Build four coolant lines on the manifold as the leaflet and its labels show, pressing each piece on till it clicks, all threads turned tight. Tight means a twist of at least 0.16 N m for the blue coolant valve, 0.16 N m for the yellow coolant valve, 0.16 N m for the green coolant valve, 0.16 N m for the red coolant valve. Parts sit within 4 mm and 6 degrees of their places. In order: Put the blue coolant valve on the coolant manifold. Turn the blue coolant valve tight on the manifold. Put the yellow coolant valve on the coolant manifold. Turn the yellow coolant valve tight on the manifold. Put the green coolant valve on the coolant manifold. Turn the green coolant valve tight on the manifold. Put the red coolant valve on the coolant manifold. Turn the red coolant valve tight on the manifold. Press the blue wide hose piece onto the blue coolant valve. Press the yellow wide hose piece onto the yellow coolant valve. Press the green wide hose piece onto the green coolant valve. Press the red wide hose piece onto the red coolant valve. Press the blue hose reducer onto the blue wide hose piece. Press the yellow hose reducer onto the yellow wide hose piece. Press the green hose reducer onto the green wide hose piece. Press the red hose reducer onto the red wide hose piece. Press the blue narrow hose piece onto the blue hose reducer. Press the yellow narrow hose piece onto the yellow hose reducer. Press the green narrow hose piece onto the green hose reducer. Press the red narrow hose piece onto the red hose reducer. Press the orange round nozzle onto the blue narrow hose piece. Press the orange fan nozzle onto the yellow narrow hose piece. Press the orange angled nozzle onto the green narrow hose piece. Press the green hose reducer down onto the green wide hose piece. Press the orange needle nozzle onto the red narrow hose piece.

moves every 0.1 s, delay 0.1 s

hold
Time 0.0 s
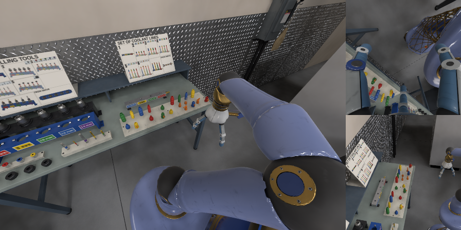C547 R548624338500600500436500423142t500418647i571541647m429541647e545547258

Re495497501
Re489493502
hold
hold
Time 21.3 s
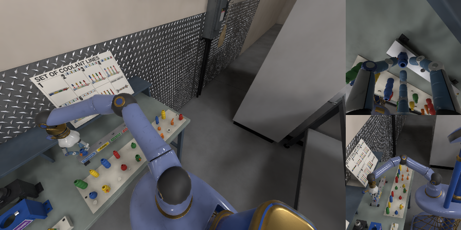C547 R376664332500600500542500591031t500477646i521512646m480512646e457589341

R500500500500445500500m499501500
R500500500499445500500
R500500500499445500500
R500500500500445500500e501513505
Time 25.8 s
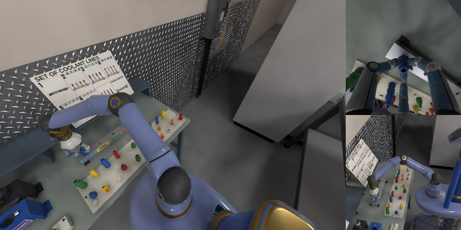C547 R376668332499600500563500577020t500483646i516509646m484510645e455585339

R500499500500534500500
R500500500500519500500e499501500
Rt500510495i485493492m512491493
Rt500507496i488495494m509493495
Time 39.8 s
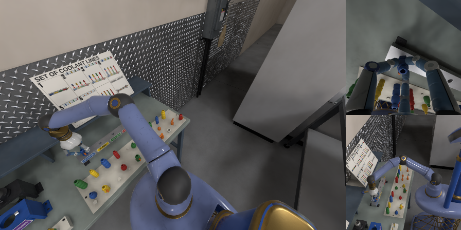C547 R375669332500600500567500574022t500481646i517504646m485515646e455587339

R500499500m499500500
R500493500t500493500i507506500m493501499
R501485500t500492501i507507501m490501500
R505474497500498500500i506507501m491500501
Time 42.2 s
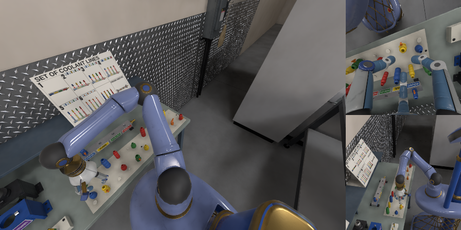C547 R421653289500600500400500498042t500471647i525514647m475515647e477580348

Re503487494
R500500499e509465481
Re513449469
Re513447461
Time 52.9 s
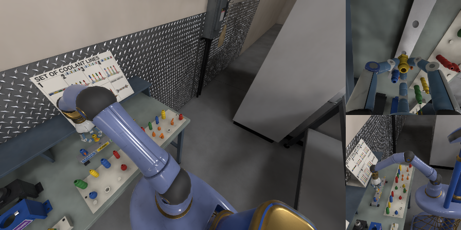C547 R390659350500600499566499425020t500482646i516509646m485509646e453561313

R500517500t500508497i490494495m509495496
R500510500i491494496m508495496
R500508500t500507497
hold
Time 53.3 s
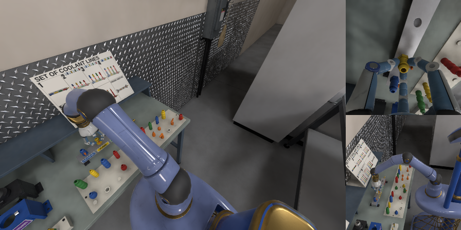C547 R390668349501600498564498424020t500482646i516509646m485509646e451564315

hold
R500502500500511500500t500509496i489493494m510494495
R500502500500525500500t500510495i487492493m511493494
R500502500499540500500
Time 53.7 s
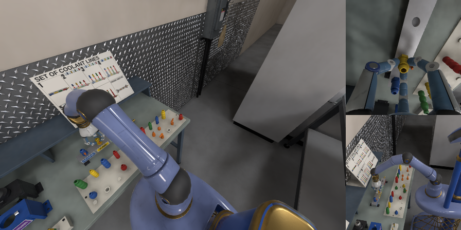C547 R390669349500600499556499417020t500482646i516508646m485509646e451564315

R500502500499550500500i486493493m511492494e492501488
R500502500500556500500t500511495i485492492m512491493
R500502500500556499500t500512495i484491492m513491493
R500502500499557499500i483491491m514490492
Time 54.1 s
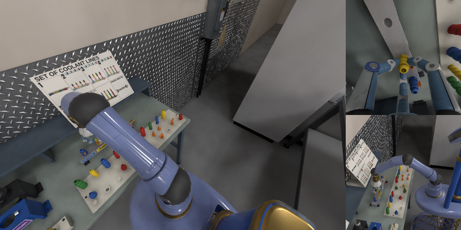C547 R390668350499600499489499401019t500482646i516508646m485509645e448564310

R500502500499556500500t500512494
R500502500500556500500i484492491m513491492e490502485
R500502500500557499500
R500502500500557499500
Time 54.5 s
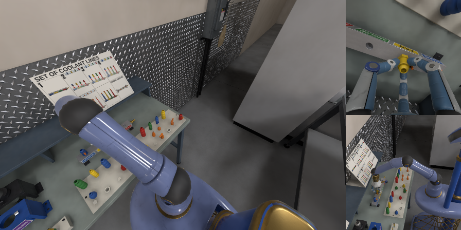C547 R390669350498600500421498438019t500482645i516508646m485509645e445565305

R500502500500557500500t500513494i483491491m514490492
R500502500500556500500t500514493i481491490m515489491
R500502500500557500500e488508485
R500502500500557500500
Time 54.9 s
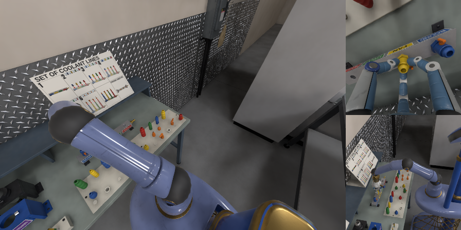C547 R390669350498600501401498514019t500482645i516508645m486508645e442566300

R499502500500556500500
R500503501499557500500
R499503501499557499500e488513487
R499503501500557499500
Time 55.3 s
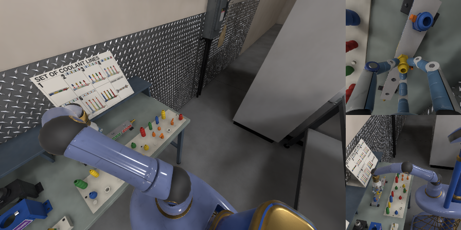C547 R390669350499600502442498581019t500482645i516508645m485508645e438569294

R499503501500557499500
R500503501500557500500
R499503501500557500500
R499503501500556499500e490515490
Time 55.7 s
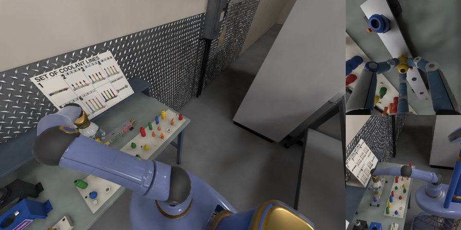C547 R390669350501600501518499598019t500482646i515508645m485507645e433574290

R499503501500556499500t500516493m517490491
R499503501500557499500
R499503501500557500500
R499503502500556499500e492516493
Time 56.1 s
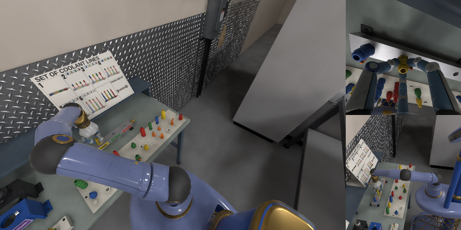C547 R390669350502600500583499555019t500482646i515509645m484508646e430579286

R499503502500557499500t500513494i485490491m516491491
R499504502500557499500
R499504502501557499500t500511494i487490492m515491492
R499503502501557499500t500511495i487490493
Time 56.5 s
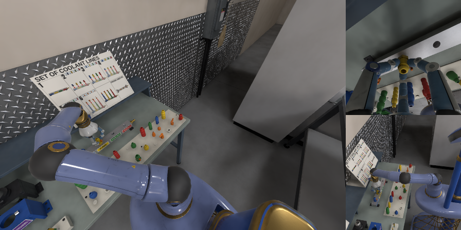C547 R390669350501600498598498479019t500483645i514509645m484508646e427584284

R499503502500556500500e494513496
R500503502500547500500i485489492
R499503502500534499500
R499503502500519499500
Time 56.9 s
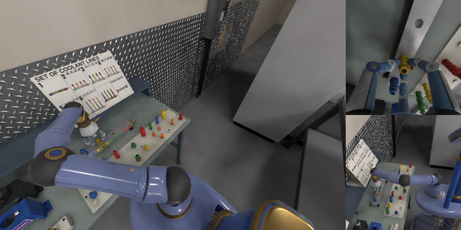C547 R390668350500600498565499424019t500484645i515510646m484509646e426588282

R499503502500508500500
Ri486490492
hold
Rt500507497i489492495m510492495
Rt500502499i496497498m503497498
Rt500499500i500500501m499500500
Rt500499500i501500500m499500500
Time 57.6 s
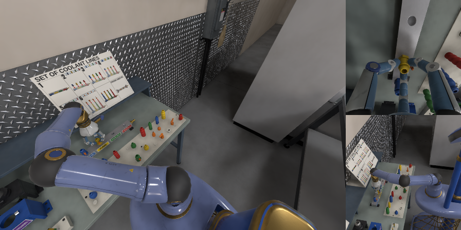C547 R390668350500600498551498414020t500484645i516510646m484510646e425588282

R500501501t500498500i501500500m499500500
R501493500501496500500t500497500i502500499m499501500
R501485499502491501500t500496500i503501499m497501500
R501486499501483501500
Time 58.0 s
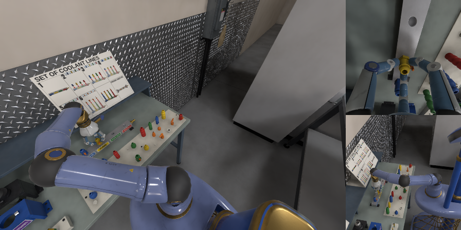C547 R390668350500600498553498415025t500481645i518512646m482511646e426588281

R500492499500474500500t500498500i502501500
R499497500500460500500t500498501i501500501e503494502
R500499500500448500500t500497501i501500501m499500500
R501500499500443501500
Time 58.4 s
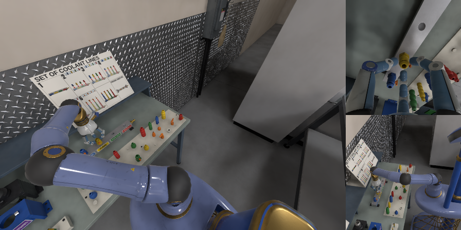C547 R390664350500600500581500441030t500478645i520512646m480512646e427584281

R501499500500442501500i501500500
R500499500500442501500e506489505
R500499500500441501500
R500500500500441501500
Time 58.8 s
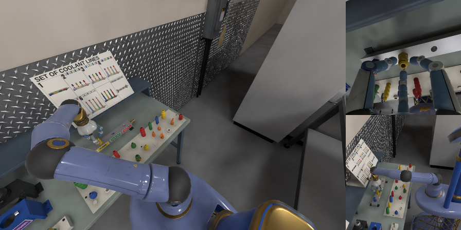C547 R390664350500600500598500520033t500476646i521512646m479512646e430579284

R501500499500441500500
R500499500501441500500
R500499500500441501500e507490507
R500499500500442501500
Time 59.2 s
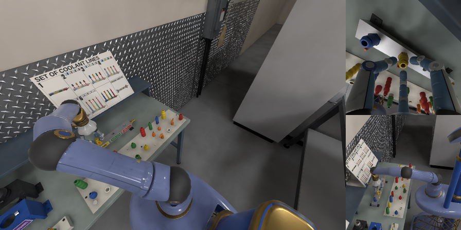C547 R390664350501600500549499587033t500476646i522512646m479512646e433574287

R500500500500441501500
R501500499500441500500
R501499500500441500500
R500499500500441500500e508493511
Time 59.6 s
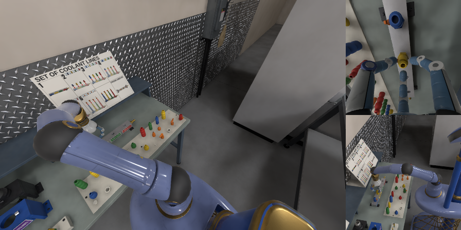C547 R390664350500600500468500595033t500476646i522512646m479512646e437570291

R500499500500441500500
R500499499500441500500
R501499500500441500500
R501500500500441500500
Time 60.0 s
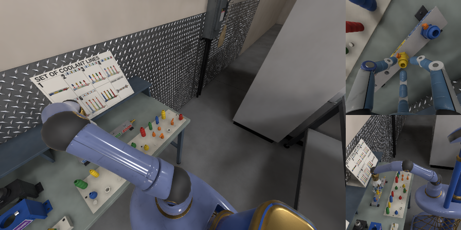C547 R390664350500600501408500539033t500476646i522512646m479512646e441566296

R500500500500442500500e507496511
R500499500500441500500
R500499500500440500500
R500500500500440500500
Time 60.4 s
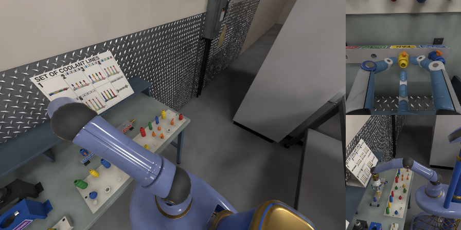C547 R390664350500600500410500457033t500476646i522512646m479512646e444564301

R500500500500441500500
R500499500500442500500e508498511
R501499500500441500500
R501500499499441500500
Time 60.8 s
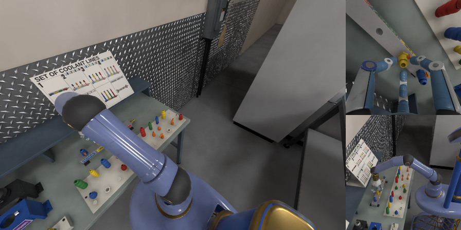C547 R390664349500600500474500403033t500476646i522512646m479512646e448562307

R501500500499443500500
R500501500500450501500e505499509
R500504500500458501500t500502500i498499500m501499500
R500509499500472500500t500504500i496498500m503498500e503503510
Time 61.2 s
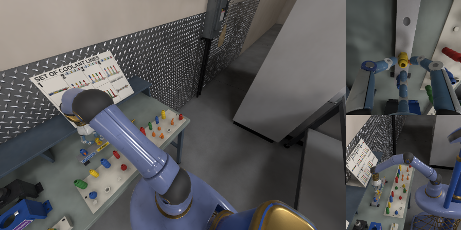C547 R390664349500600500551500414033t500476646i522512646m479512646e451562311

R500513501500484500500t500504500e503506512
R500509501t500504500i496498500m503498500e502504508
Rt500501500i499499500m501500500
R501500500500500500500t500506498i492495497m508496497
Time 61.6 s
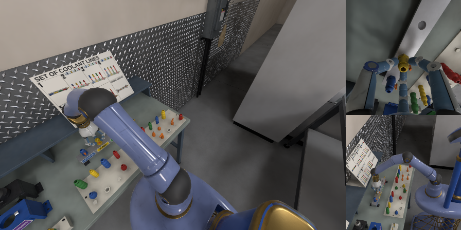C547 R390668349500600500573500432025t500480646i518510646m482510646e452564315

Rt500514493i483490490m517491491
Rt500520489i476486484m523487485
R500499499t500518491i479488486m520488487
Rt500516492
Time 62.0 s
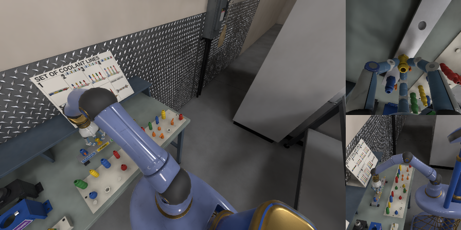C547 R391668349500600500574500432020t500482645i515509645m485509645e452564316

Rt500517492
R500499500500506500500t500517491
R500499500500517500500
R500499500500532500500
